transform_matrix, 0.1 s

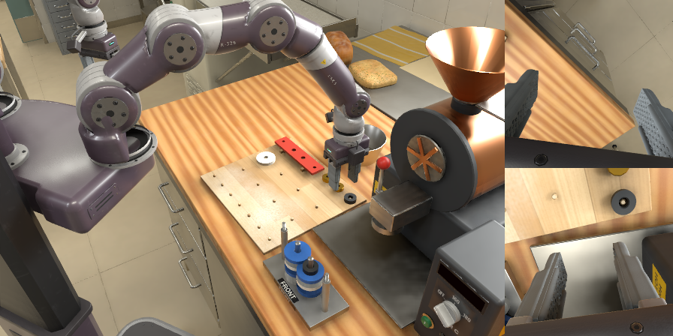R 391 -535 126, -2 1 -100, 81 -58 -2, 47. L 335 100 316, 0 0 -100, 0 100 0, 94. Base. Camera -425 -744 847, 68 38 -63, 44 -89 -7
right matrix: 0.582 0.813 -0.018 0.391 0.813 -0.582 0.008 -0.535 -0.004 -0.019 -1.000 0.126; gripper: 0.047
left matrix: -1.000 0.000 -0.001 0.335 0.000 1.000 0.001 0.100 0.001 0.001 -1.000 0.316; gripper: 0.094
base: 0.000 0.000 0.000

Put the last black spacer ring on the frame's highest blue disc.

right matrix: 0.580 0.814 -0.007 0.435 0.814 -0.580 0.004 -0.540 -0.001 -0.008 -1.000 0.098
left matrix: -1.000 0.000 -0.001 0.335 0.000 1.000 0.000 0.100 0.001 0.000 -1.000 0.315
